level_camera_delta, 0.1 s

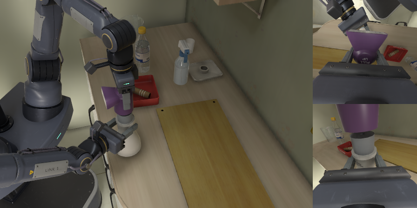R -86 798 698, 59 16 79, 80 0 -60, 53. L -89 676 692, 0 100 0, -30 0 95, 61. Base. Camera 918, 1 71 70, 100 -2 0

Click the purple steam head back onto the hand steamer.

R500500501500500500490 L500501500500499500490 B500500500
